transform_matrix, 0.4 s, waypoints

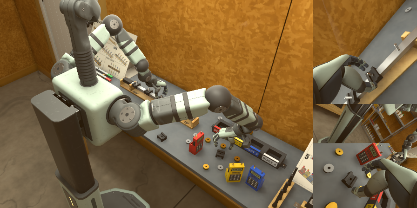R 427 -403 69, 1 1 -100, -32 95 0, 50, tips 13 8 104, 19 69 105, 5 71 105, -9 34 56. L 498 43 82, 0 -4 -100, -100 1 0, 44, tips 13 -11 104, 20 -67 105, 5 -68 105, -8 -35 49. Base. Camera -376 -761 1031, 55 53 -65, 68 -73 -2
right matrix: -0.947 -0.320 0.013 0.427 -0.319 0.948 0.007 -0.403 -0.015 0.003 -1.000 0.069; gripper: 0.050; thumb: 0.013 0.008 0.104; index: 0.019 0.069 0.105; middle: 0.005 0.071 0.105; ring: -0.009 0.034 0.056
left matrix: -0.010 -1.000 0.001 0.498 -0.999 0.010 -0.036 0.043 0.036 -0.001 -0.999 0.082; gripper: 0.044; thumb: 0.013 -0.011 0.104; index: 0.020 -0.067 0.105; middle: 0.005 -0.068 0.105; ring: -0.008 -0.035 0.049
base: 0.000 0.000 0.000

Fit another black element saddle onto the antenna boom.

right matrix: -0.947 -0.320 0.013 0.424 -0.320 0.947 0.005 -0.406 -0.014 0.001 -1.000 0.066; gripper: 0.043; thumb: 0.013 0.010 0.104; middle: 0.005 0.068 0.106; ring: -0.008 0.034 0.056
left matrix: -0.009 -1.000 -0.005 0.493 -1.000 0.009 -0.028 0.100 0.028 0.005 -1.000 0.110; gripper: 0.046; thumb: 0.013 -0.009 0.104; index: 0.020 -0.068 0.105; middle: 0.005 -0.069 0.105; ring: -0.008 -0.034 0.054
